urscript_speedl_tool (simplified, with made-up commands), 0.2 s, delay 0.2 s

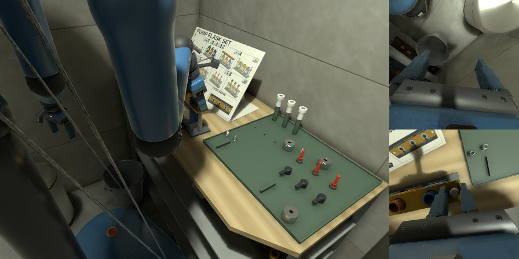R 33 441 718, 31 94 15, 42 0 -91, 28. L -579 683 842, 0 100 0, -92 0 40, 94. Base. Camera 1290, 2 61 79, 100 -2 0

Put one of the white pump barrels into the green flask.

right: speedl(in_tool([0.119, 0.053, -0.081, 0.01, 0.05, 0.00]), a=5)
right: rq_move(144)
left: speedl(in_tool([0.000, 0.000, 0.000, 0.00, 0.00, 0.00]), a=5)
left: rq_move(0)
set_base([0.000, 0.000, 0.00])
